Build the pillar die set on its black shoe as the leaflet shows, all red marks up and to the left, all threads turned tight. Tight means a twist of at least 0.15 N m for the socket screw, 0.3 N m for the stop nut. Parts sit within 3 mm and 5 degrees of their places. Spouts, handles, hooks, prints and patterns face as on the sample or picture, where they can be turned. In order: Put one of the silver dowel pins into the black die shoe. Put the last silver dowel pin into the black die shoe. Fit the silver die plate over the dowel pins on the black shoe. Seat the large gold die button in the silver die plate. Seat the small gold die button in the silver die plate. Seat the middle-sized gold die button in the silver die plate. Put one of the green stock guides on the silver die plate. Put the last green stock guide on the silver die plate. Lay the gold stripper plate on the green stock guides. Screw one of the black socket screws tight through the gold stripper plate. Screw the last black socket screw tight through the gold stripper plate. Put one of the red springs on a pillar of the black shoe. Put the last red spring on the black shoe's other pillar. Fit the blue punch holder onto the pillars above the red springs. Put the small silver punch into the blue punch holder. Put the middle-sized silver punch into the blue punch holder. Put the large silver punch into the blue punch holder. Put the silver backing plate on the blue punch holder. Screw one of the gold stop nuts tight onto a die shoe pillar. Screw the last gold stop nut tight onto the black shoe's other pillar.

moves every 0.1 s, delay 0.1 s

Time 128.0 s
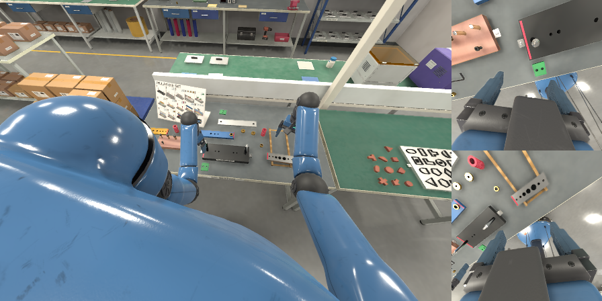C557 R576653366500600500584500446094e563614289 L456685374500600500584500446094e459649297 E533557

hold
B501501502
B505505508
B511511517
B516517525
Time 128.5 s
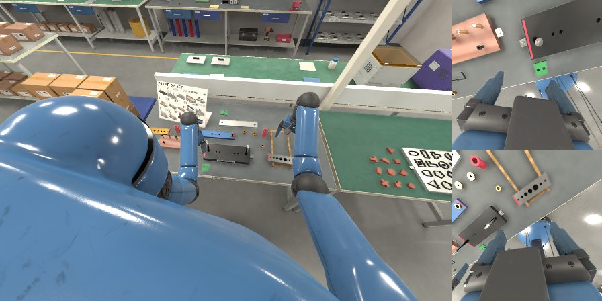C557 R576653366500600500584500446094e563614289 L456684375500600500584501446094e459649298 E533557

B520522532
L498503504 B524526538
B527529544
B528532547
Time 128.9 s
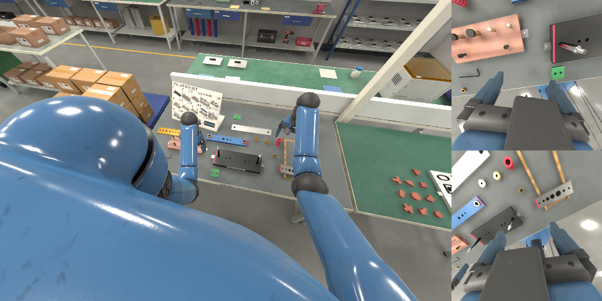C557 R576654366500600500584500446094e563614289 L456685374500600500584500446094e459649297 E533557

B529533549
B530534550
B530533550
B529532549
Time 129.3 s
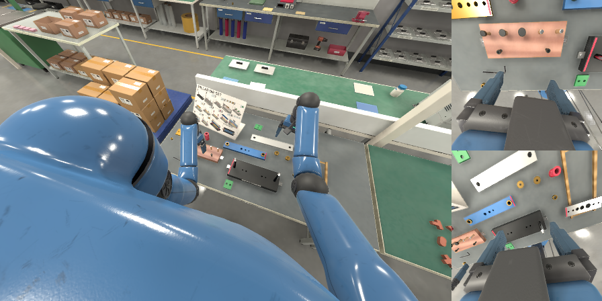C557 R576653366500600500584500446094e565613286 L456685374500600500584500446094e461649296 E533557

B527530546
B524527540
R500498497 B521523534
B517518528
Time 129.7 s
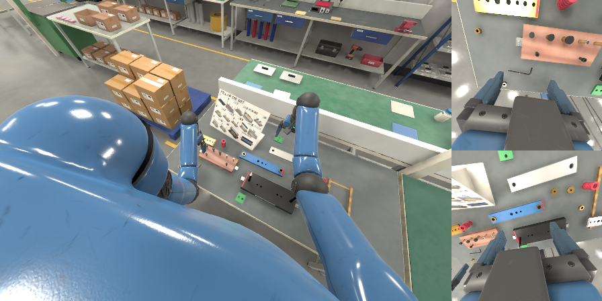C558 R576654365500600500584500446094e564613288 L456685374500600500584500446094e460649296 E533557

B513513521
B508508513
hold
hold
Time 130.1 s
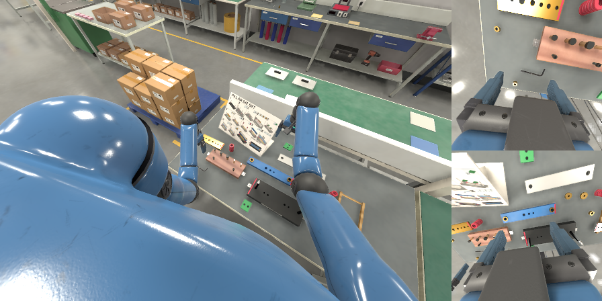C557 R576653365500600500584500446094e564613288 L457685374500600500584500446094e460649296 E533557

hold
hold
hold
hold
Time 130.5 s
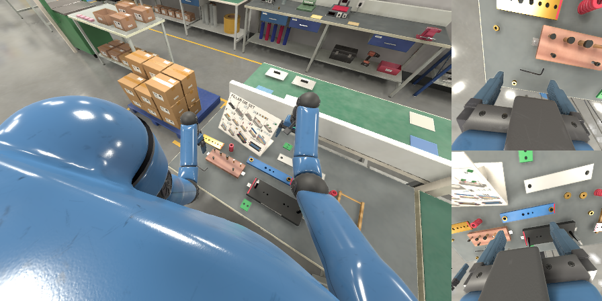C557 R576653366500600500584500446094e563614290 L456685374500600500584500446094e459649298 E533557

hold
hold
hold
hold
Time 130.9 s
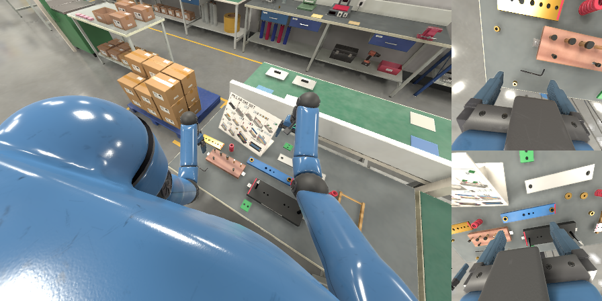C557 R576653366500600500584500446094e564614289 L456685374500600500584500446094e460649297 E533557

R500502499 L500502499
R500510500e500509500 L500510500e500509500
R500518500e500518500 L500518500e500518500
R500521500e500522500 L500521500e500522500
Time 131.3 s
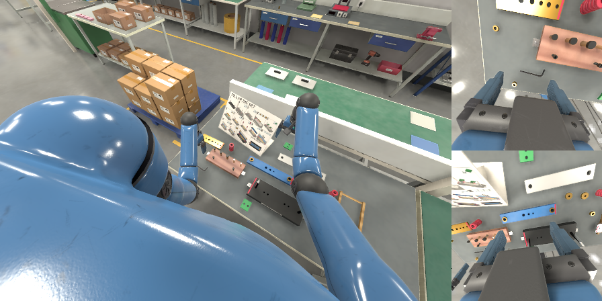C557 R576654366500600500584500446094e563612289 L456686374500600500584500446094e459648298 E533557

R500518501e500520501 L500518501e500521501
R500513500e500515501 L500512500e500516501
L500504499
hold
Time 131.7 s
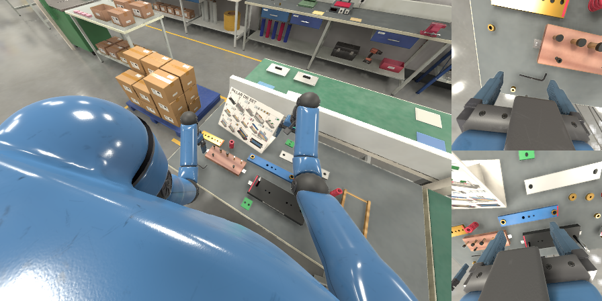C557 R576653366500600500584500446094e563613289 L456685374500600500584500446094e459649297 E533557

hold
hold
hold
E496500
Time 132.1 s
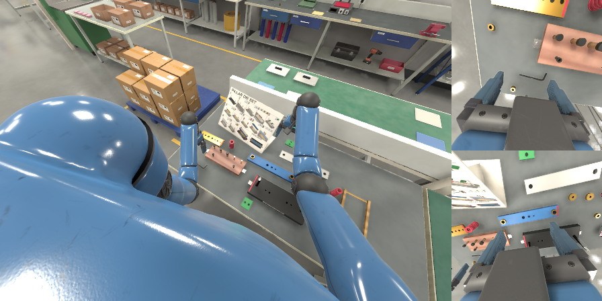C557 R576653366500600500584500446094e563614289 L456685374500600500584500446094e460649298 E533557

E476502
E445504
E415507
E398508
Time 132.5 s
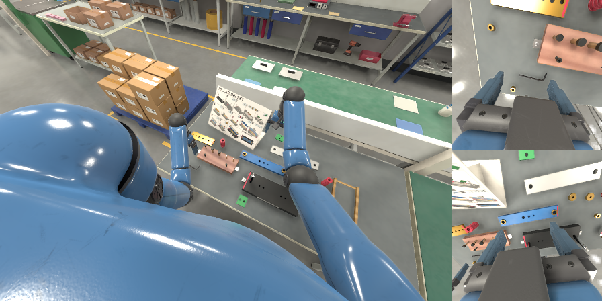C558 R557653375500600500591500458094e555613298 L438685367500600500591500458094e451649291 E525558

E401508
E425506
L500500500
hold
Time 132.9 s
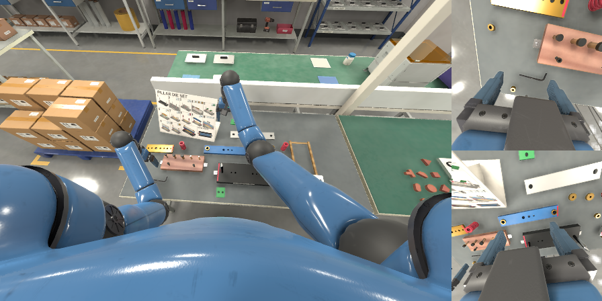C560 R498653387500600500600500497094e527613315 L391684334500600500600500497094e433649269 E502560

hold
hold
hold
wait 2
R503494499502501501500 L502494501503500502460
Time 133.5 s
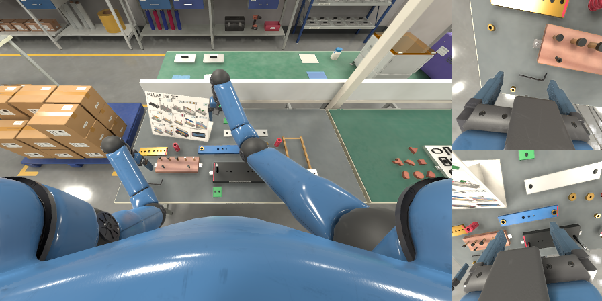C560 R493653387500600500600500500094e523613316 L388684330500600500600500500094e431649267 E500560

R507489499505502502500 L505488503506500504460
R518488497508503503500 L514485507509500505460
R531490494511504504500 L524485512512500506500
R544495491514505505500 L536489516513500505460
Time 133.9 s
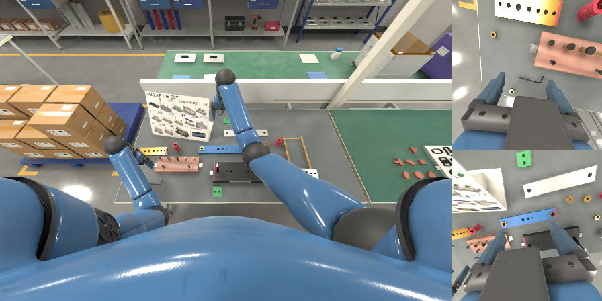C560 R501648386496599512600505496094e529622310 L394679333492599513600508501072e437650261 E500560

R552501489515506505500 L545492519512500503460
R555505488514507503500 L551495520509501500466
R556507487513507501500 L553499520505501497500
R554509486510507500500 L552502520502500496500
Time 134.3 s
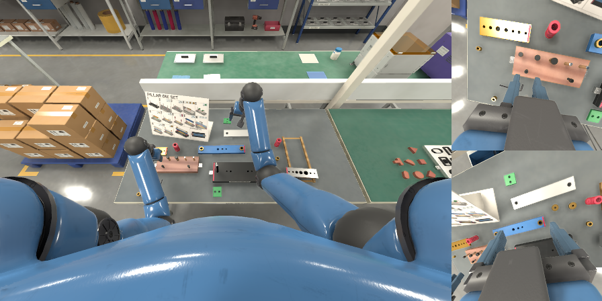C560 R524649381493594534599512488094e542638295 L415676342491596526600509501024e442651256 E500560

R552510484506506499500 L552503519500500495500
R550510481503506499500 L552504518496501495500
R549510477501507498500 L552506516492501495500
R547511473500507498500 L547509513487500496500
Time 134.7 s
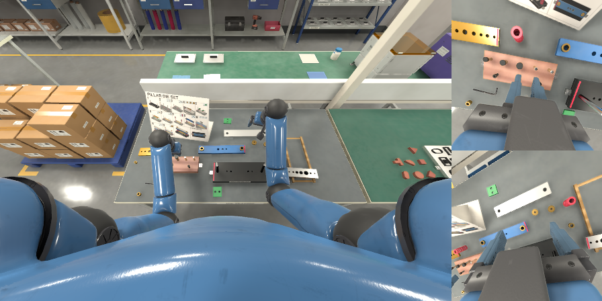C560 R547654372498591541597512479094e551645282 L438678350498598521600502501024e444650263 E500560

R545511469500507498500 L540511510483500497500
R544511464500507497500 L526510506486500498500
R541511460499507497500 L513509502491500499500
R537510457499507498500 L505505500
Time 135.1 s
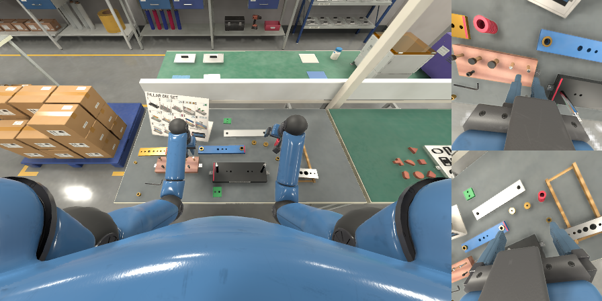C560 R564658359504591541595509471094e555649271 L450683352500600502600500501024e446648274 E500560

R534510454499507498500 L501501500499500500500
R532511452498507498500
R529512451496507498500
R526514452493507499500
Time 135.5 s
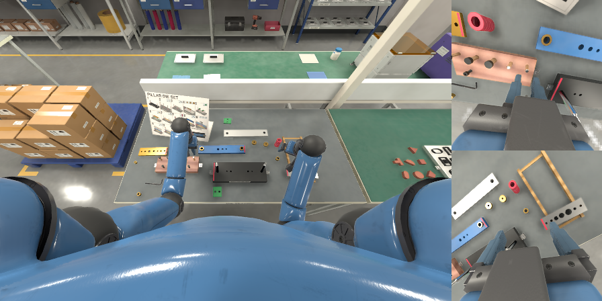C560 R579663339510592538592506461094e555652254 L451683353500600500600500501024e447647276 E500560

R524517455491507500500 L500500500
R521520459489506502500
R518523462488506503500
R515525468488505504500
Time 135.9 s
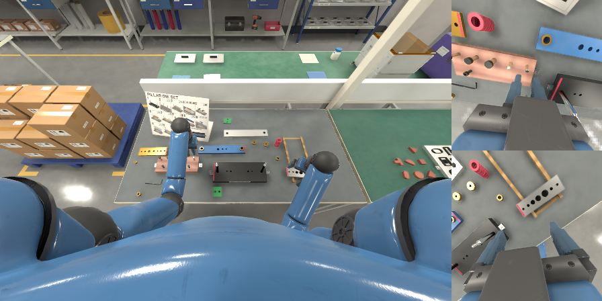C560 R589670319511596524587502451094e551652243 L451683353500600500600500501024e447647276 E500560

R512527474489505505500
R509530480489504506500
R505530485490504506500
R502525491492503505500
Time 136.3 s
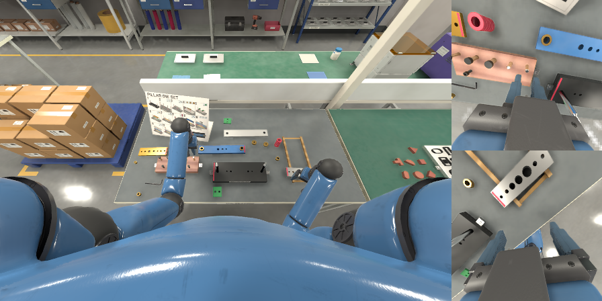C560 R594683309504600507584500446094e549652242 L451683353500600500600500501024e447647276 E500560

R501518496494502503500
R500509499
hold
R500499499500500500500
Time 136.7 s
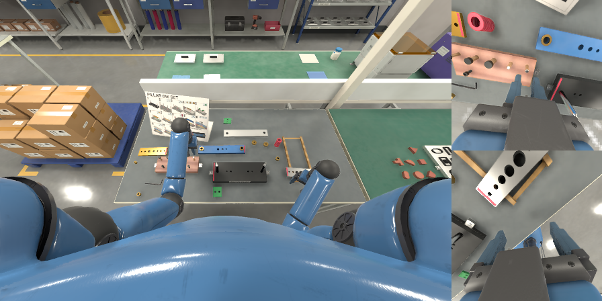C560 R594690307500600500582500443094e550652243 L451683353500600500600500501024e447647276 E500560

R500499499
hold
hold
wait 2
L500507500
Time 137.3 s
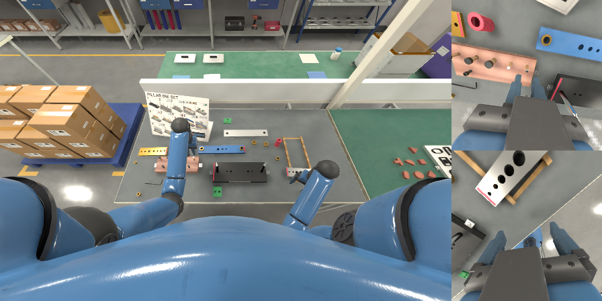C560 R594690307500600500582500443094e550652243 L451683353500600500600500501024e447647276 E500560

L500515500
L500520499
L501523499500501500500
L501525500
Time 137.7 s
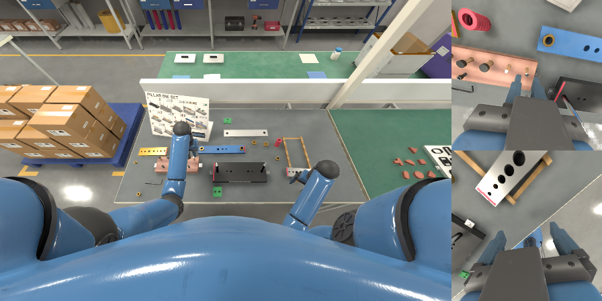C560 R594690307500600500582500443094e550652243 L451691353500600500600500501024e447648275 E500560

L500524500
L500521500
L500517500
L500509499
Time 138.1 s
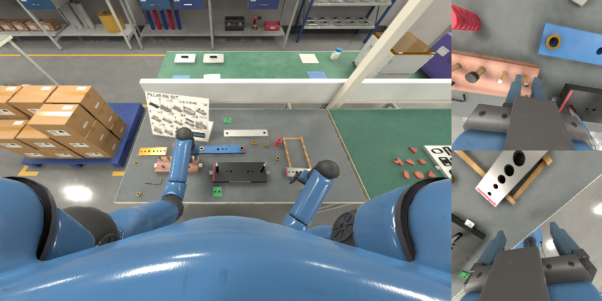C560 R594690307500600500582500443094e550652243 L451702353500600500600500500024e447648273 E500560

hold
R500500500 L500500500
L500500500500500500476
hold
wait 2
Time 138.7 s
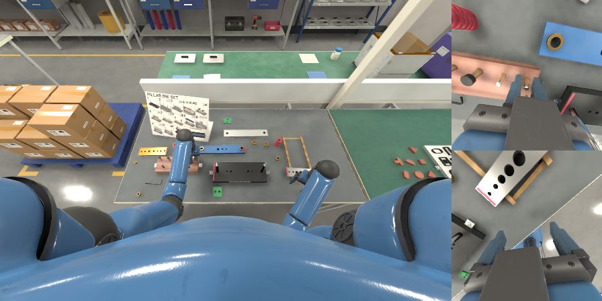C560 R594690307500600500582500443094e550652243 L451702353500600500600500500024e447648273 E500560

hold
hold
hold
hold
L500492500
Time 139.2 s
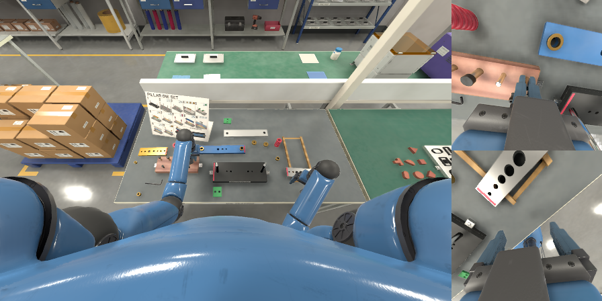C560 R594690307500600500582500443094e550652243 L451702353500600500600500500008e447648273 E500560

L500484500
L501477500
L505473500500501500500
L514475501500502500500
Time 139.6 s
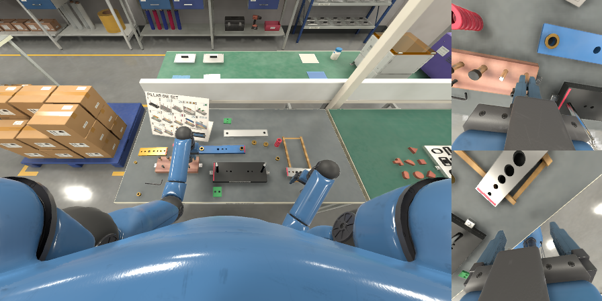C560 R594690307500600500582500443094e550652243 L452695353500600500600500500008e447648274 E500560

L525480502499503500500
L539486504499504500500
L549493504500504500500
L555498502500505500500
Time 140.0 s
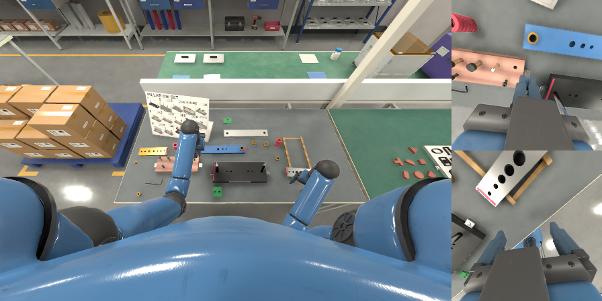C560 R595690307500600500582500443094e551652243 L462687354500600500600500496008e450647277 E500560

L556500500500505499500
L555500496500505499500
L553501490500505499500
L553501485500505499500
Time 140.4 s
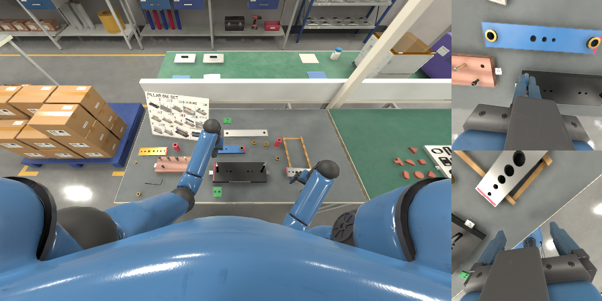C560 R594690307500600500582500443094e550652243 L490687353500600500599500487008e461644281 E500560

L553502480500505500500
L552502475500505500500
L549503472500504499500
L543506474500504499500
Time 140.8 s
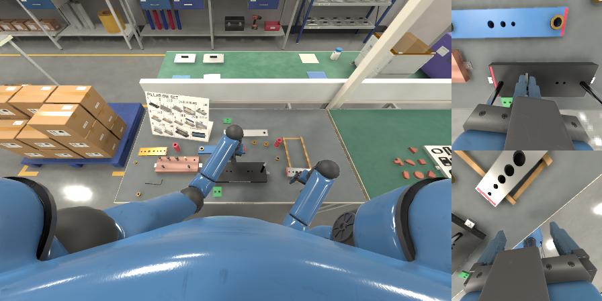C560 R594690307500600500582500443094e550652243 L510688345499600500598501480008e467643280 E500560

L536510478500504499500
L523511485500503499500
L512510493
L504506498500501500500
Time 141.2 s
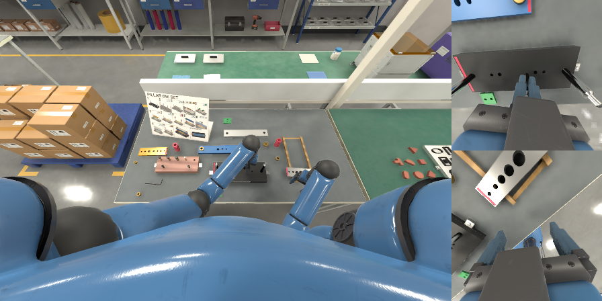C560 R594690307500600500582500443094e550652243 L526692336500600500597500475008e473642277 E500560

hold
L500500500
hold
hold
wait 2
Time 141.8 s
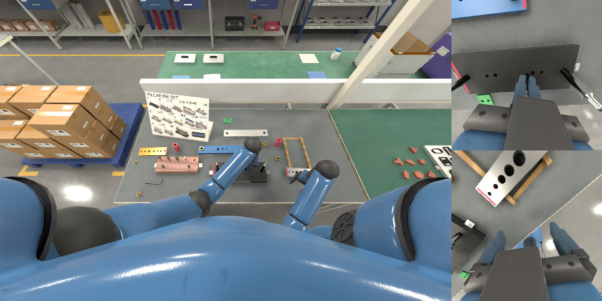C560 R594690307500600500582500443094e550652243 L527694335500600500597500474008e473642277 E500560

hold
L503501499
L507503498
L509505497
L508505498
L505504499
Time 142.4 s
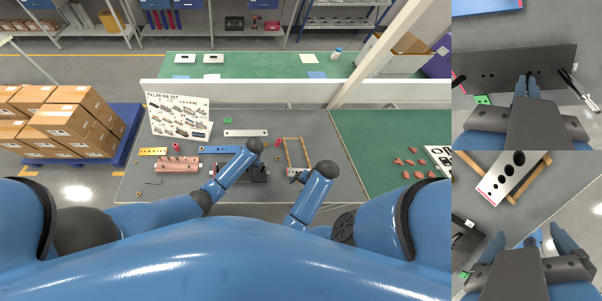C560 R594690307500600500582500443094e550652243 L530695334500600500597500474008e475641277 E500560

L502503499
L500504499
L499506500
L499506500
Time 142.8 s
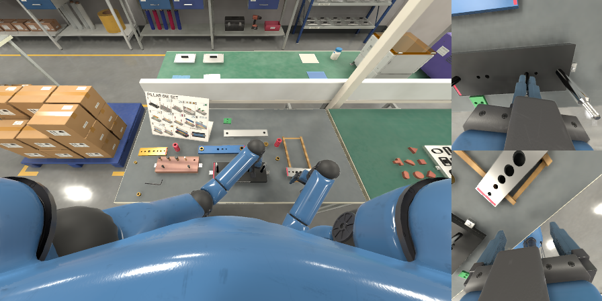C560 R594690307500600500582500443094e550652243 L531697334500600500597500474008e475641277 E500560

L500505499
hold
L499504500
hold
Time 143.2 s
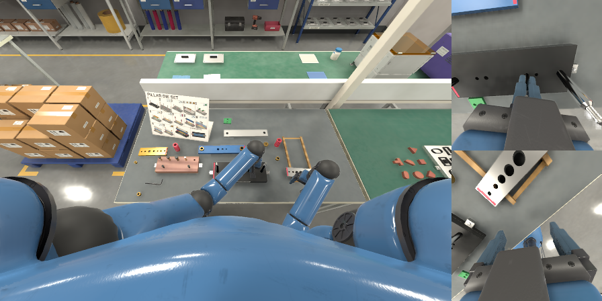C560 R594690307500600500582500443094e550652244 L531698335500600501597500474008e475641278 E500560

hold
L499505499
L499508499
L499511499
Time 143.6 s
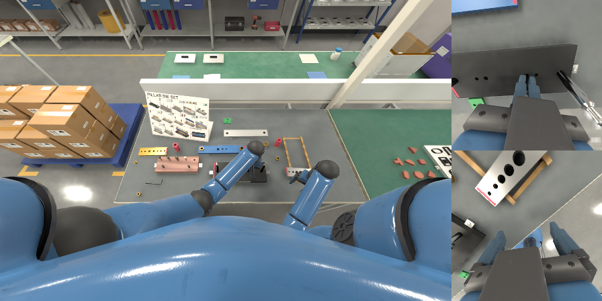C560 R594690307500600500582500443094e550652244 L531698335500600500597500474008e475641278 E500560

L499513499
L499514499
L498513499
hold
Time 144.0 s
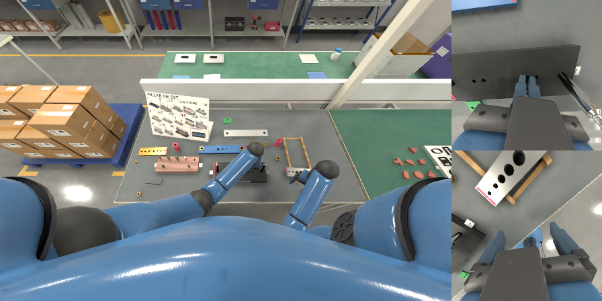C560 R595690307500600500582500443094e551652244 L532701335500600501597500474008e475641278 E500560

hold
hold
L499505499
L499501499499500500515
L499500499
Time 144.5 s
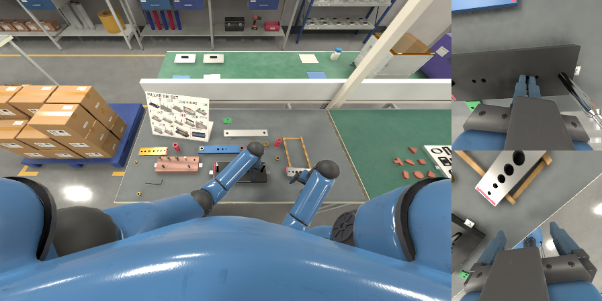C560 R594690307500600500582500443094e550652244 L531701335500600500597500474008e475641277 E500560

hold
hold
hold
hold
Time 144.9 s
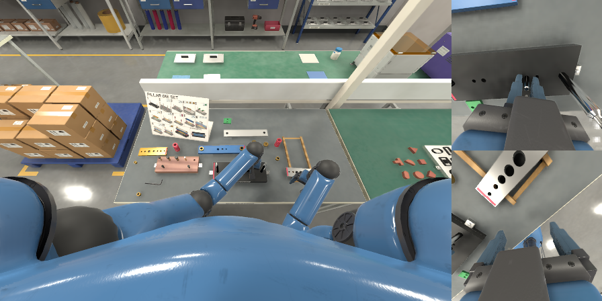C560 R594690307500600500582500443094e550652243 L531701334500600500597500474023e475641277 E500560

hold
hold
L500492500
L500483500
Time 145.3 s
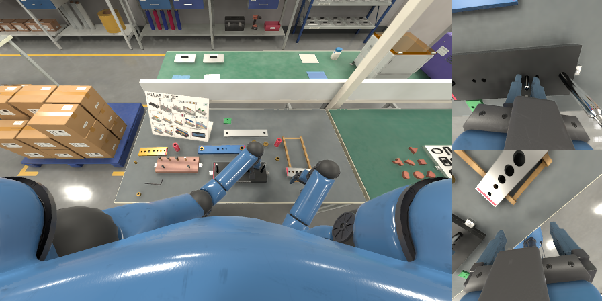C560 R594690307500600500582500443094e550652243 L531700334500600500597500474023e475641277 E500560

L500475500
L498471501500499500500
L490473505500498500500
L481478510500498500500
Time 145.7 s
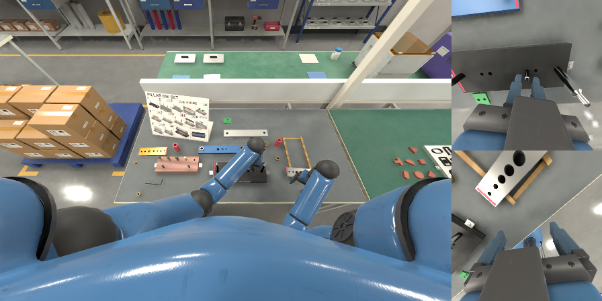C560 R594690307500600500582500443094e550652243 L531691335500600500597500475023e475641278 E500560

L468485516500497501500
L457492521500496501500
L450497524500496500500
L446500525500496500500
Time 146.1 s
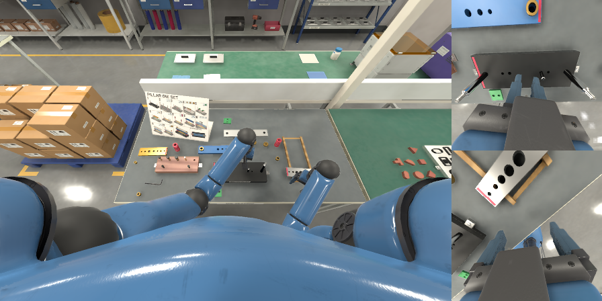C560 R594690307500600500582500443094e550652243 L514684342500600500598500480023e467643279 E500560

L445502523500496500500
L444503520500495500500
L443503515500495501500
L442503511500496501500
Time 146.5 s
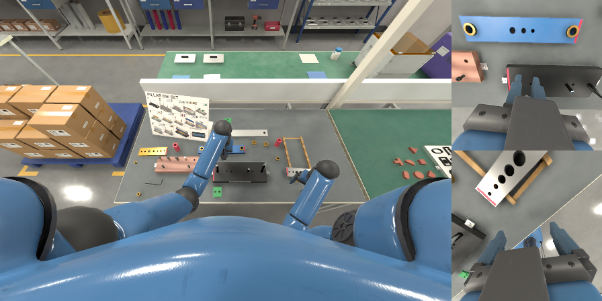C560 R594690307500600500582500443094e550652243 L493684351501600500599499486023e460644280 E500560

L441503507500496501500
L440503503500495501500
L441503499500496500500
L442505497500496500500
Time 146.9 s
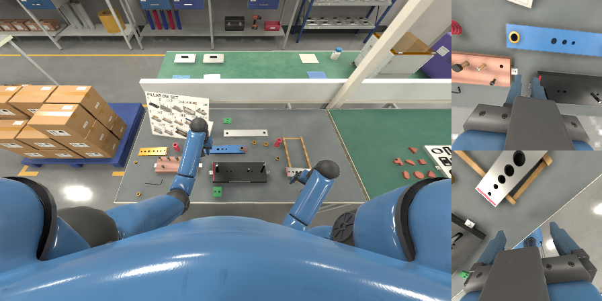C560 R594690307500600500582500443094e550652243 L467686354500600499600500493023e451646278 E500560

L446508497500496501500
L453510497501496501500
L468512498
L484512499500498501500
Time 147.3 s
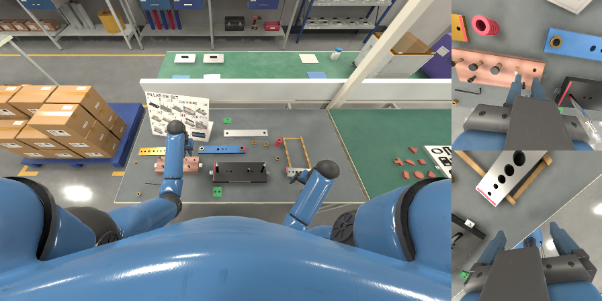C560 R594690307500600500582500443094e550652243 L443689353501600500600499499023e445647275 E500560

L495507500
hold
hold
hold
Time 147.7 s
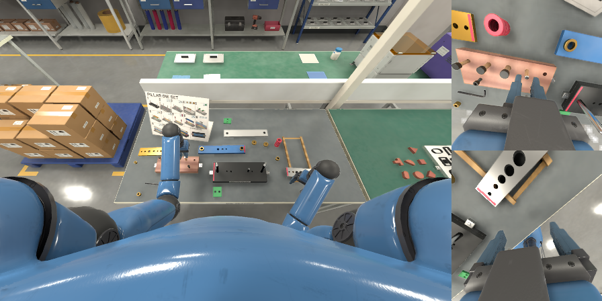C560 R594690307500600500582500443094e550652243 L438692353500600500600500501023e443648274 E500560

hold
hold
hold
L500505500
L499511500
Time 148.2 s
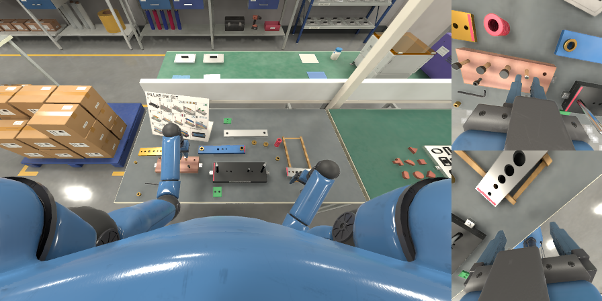C560 R594690307500600500582500443094e550652243 L439693353500600500600500501023e444648274 E500560

L499516500
L500518500
L500517499
L500513499
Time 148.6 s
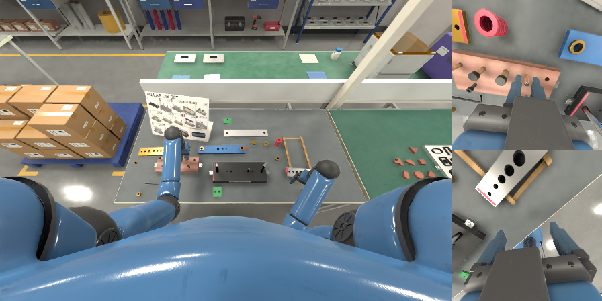C560 R594690307500600500582500443094e550652243 L438701353500600500600500501023e444648273 E500560

hold
L500501500
L500500500500500500477
hold
hold
